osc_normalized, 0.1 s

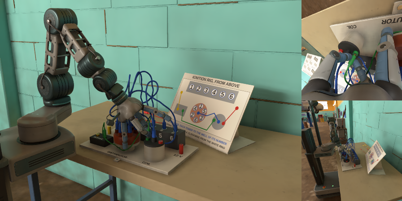R 352 -291 103, 40 -43 -81, 77 64 4, 7, tips 0 -12 156, 110 0 150, 0 14 157, -98 0 156. Base. Camera -454 -994 529, 73 62 -27, 64 -77 -2

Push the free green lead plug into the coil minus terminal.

[0.000, 0.000, 0.000, 0.000, 0.000, 0.000, 1.00, 0.000, 0.000, 0.000, 0.000, 0.000, 0.000, 0.000, 0.000, 0.000, 0.000, 0.000, 0.000, 0.000, 0.000, 0.000]
